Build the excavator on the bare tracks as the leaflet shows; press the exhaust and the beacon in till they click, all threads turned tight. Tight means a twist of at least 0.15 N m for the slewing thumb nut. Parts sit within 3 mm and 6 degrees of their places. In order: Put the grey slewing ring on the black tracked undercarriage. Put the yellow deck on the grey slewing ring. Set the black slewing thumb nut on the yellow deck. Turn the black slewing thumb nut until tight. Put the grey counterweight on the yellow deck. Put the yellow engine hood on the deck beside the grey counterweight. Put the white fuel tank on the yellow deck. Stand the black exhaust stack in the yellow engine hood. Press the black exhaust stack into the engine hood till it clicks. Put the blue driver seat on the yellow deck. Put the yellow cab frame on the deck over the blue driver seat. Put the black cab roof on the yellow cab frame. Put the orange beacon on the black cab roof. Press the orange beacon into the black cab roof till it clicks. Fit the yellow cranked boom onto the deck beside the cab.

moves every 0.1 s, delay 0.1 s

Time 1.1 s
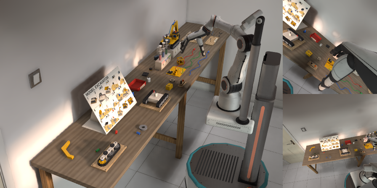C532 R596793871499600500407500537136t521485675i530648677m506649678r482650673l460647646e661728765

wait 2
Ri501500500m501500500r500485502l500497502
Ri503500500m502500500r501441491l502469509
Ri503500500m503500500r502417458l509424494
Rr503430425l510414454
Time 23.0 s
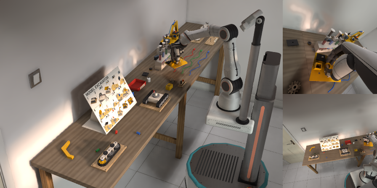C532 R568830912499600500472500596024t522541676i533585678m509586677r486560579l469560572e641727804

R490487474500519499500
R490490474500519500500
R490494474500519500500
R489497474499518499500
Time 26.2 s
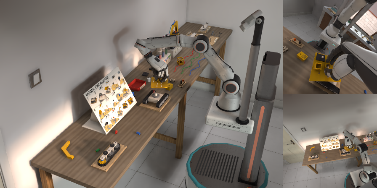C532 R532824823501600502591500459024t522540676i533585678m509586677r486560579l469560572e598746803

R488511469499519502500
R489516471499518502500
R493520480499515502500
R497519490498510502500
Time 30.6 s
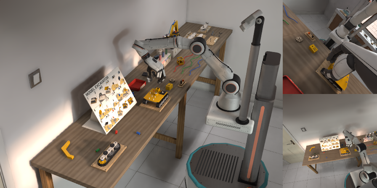C532 R524830832493600499598507480038t522537677i534596678m509596678r486557594l470556584e594750805

R500502525500481500500
R499503524500481500500
R499503523500482500500
R500502523501482500500
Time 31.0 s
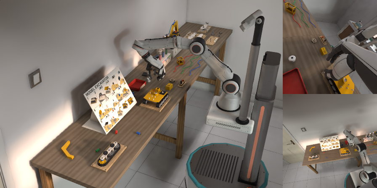C532 R523832843493600495599507508038t522537677i534596678m509596678r486557594l470556584e593751806

R500501524500481500500
R500501523500481500500
R500502523500481501500
R499502522500482501500
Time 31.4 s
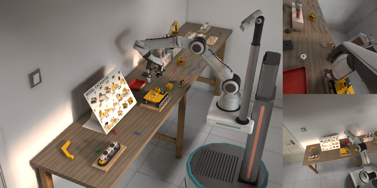C532 R523833853495600492593507536038t522537677i534596678m509596678r486557594l470556584e594751808

R499501522500482500500
R500501522500482500500
R500502522500481500500
R499502522500481500500
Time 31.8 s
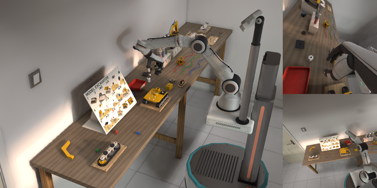C532 R523834863498599490579508560038t522537677i534596678m509596678r486557594l470556584e596749809

R499502521500482501500
R499501521500482501500
R500501521500481500500
R499502521500481500500
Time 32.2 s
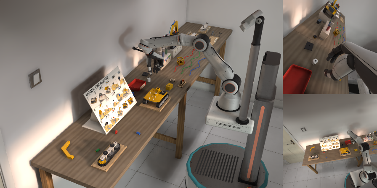C532 R522835872501599488559509580038t522537677i534596678m509596678r486557594l470556584e599747810

R499502521500482500500
R499501521500482500500
R500501521500482501500
R500501521500482501500
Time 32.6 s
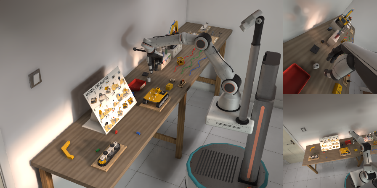C532 R522836882506599488534510594038t522537677i534596678m509596678r486557594l470556584e602745812

R499502521500481500500
R499502522500481500500
R499501522500482500500
R499501522500482500500
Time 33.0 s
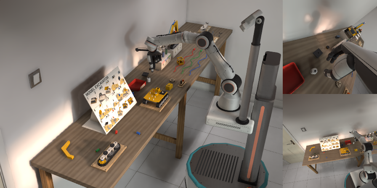C532 R521838892510599489506510599038t522537677i534596678m509596678r486557594l470556584e605744815

R499502523500481500500
R500502523500481501500
R500502523500482501500
R499502523501482501500
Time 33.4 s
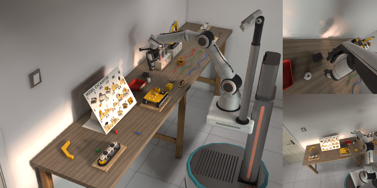C532 R521839901514599491481511597038t522537677i534596678m509596678r486557594l470556584e607745819

R499502524501482500500
R499502525500482500500
R499503525500482500500
R499504526500482501500
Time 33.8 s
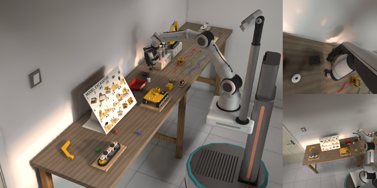C532 R520840913517598496452512587038t522537677i534596678m509596678r486557594l470556584e608747824

R500506527500482501500
R500509527501482500500
R499512525501482500500
R499518520500484501500
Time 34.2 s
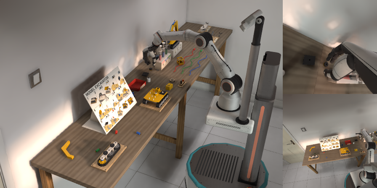C532 R520843923519598501432513572038t522537677i534596678m509596678r486557594l470556584e607752832

R500518513500489501500
R501510505500495501500
hold
hold
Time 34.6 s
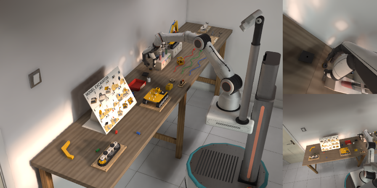C532 R520850930519598504420513559038t522537677i534596678m509596678r486557594l470556584e606758838

hold
hold
hold
R500499497
R500500497
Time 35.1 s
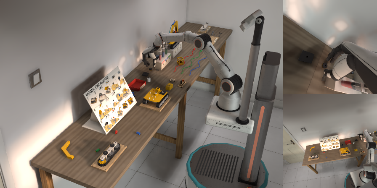C532 R520850930518598504420512559038t522537677i534596678m509596678r486557594l470556584e607757838

hold
hold
hold
R500505500
R500512500
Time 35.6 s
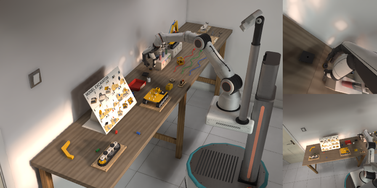C532 R519850930518598504420512559038t522537677i534596678m509596678r486557594l470556584e607757838

R500516500
R501513500
R501507499
hold
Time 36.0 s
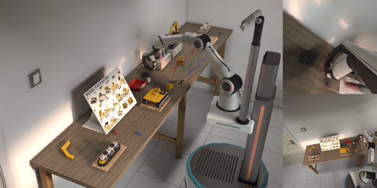C532 R519856930518598504420512559038t522537677i534596678m509596678r486557594l470556584e605759839

R501501499
hold
Rt500503500i500498500m500497500
Rt500505500i500496500m500495500
Rm500495500
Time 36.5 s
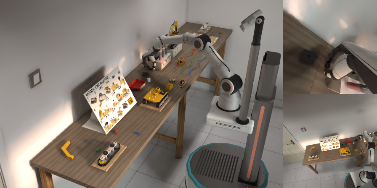C532 R519856930517598504420512559035t522538677i534595678m509595678r486557594l470556584e606759839

Rt500505500i500496500m500495500
Rt500504500i500496500m500495500
Rt500504500i500496500m500495500
Rt499504500i500496500m500495500
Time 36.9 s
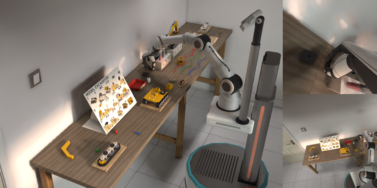C532 R519856930518598504420512559023t522544677i534589678m509588678r486557594l470556584e605759839

Rt499500500i500496500m500499500
Ri500496501
Ri500496500m500501499
Ri500495500
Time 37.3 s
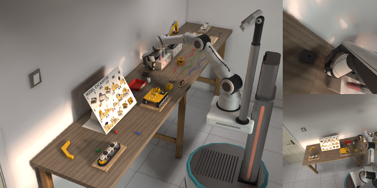C532 R519856930518598504420512559021t521544677i534585678m509587678r486557594l470556584e605759839

Rt500503499i500498499m500499499
Rt501510498i499496499m500495499r500501498l500500499
Rt502517496i499494498m499492498r500500496l500500496
Rt503520494i498491497m499491497r500500496l501501496
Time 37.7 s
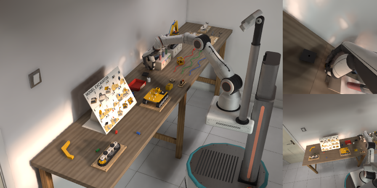C532 R519856930518598504420512559018t521545677i534583678m509586677r486557593l470556584e605759839

Rr500500496l501501496
Ri498490497m500491497r500500496l501501496
Rt502518495r500500496
Rr500501496l500501497
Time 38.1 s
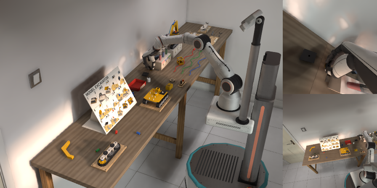C532 R519856930518598504420512559015t521547676i534582678m509585678r486557587l470557578e605759839

R501499499r500501496l500501497
R501490496500499500500
R501482491500497500500t502514496i498493497m500494497r499501497l500501497
R502477477500491500500t502513496i499493498m500495498r499502498
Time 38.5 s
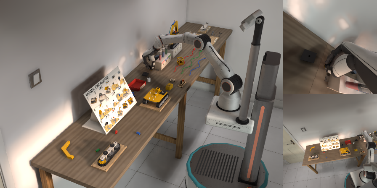C532 R519854929518598504420513558005t521553675i533579677m509581676r486558583l470558575e606758838

R503476463500485500500
R503481457500482500500t502514496i499492498r500502498
R503487457500481500500t502515495m500494498r500502498
R503490458499481500500
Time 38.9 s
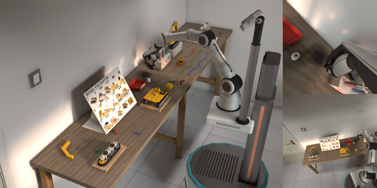C532 R520845914516598509409512539005t521553675i534578678m509580676r486560580l469559573e611748830

R503491459499481500500
R503491461499481500500
R503492462498481500500
R503492463498481500500t503516495i498492497m499494498l500501499
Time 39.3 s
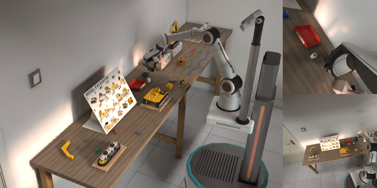C532 R521842897513598514401511511004t521553675i534578678m509580676r486561580l469559573e617741822

R503493464499481499500
R503493465499481499500
R503493465498480500500
R503492466498480500500
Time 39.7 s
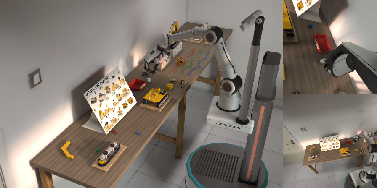C532 R521839884509598517402512486004t521553676i534578678m509580676r486561579l469560572e621737817

R503492466498481500500
R502493467499481499500
R502493467499481499500
R503493466499481499500
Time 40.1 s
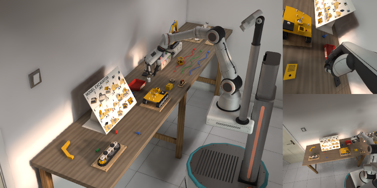C532 R522836867503598519412512455004t521553676i534578678m509580676r486561579l469560572e623734813

R503492467498481500500
R503493467498481500500
R503493467499481499500
R503492466499480499500
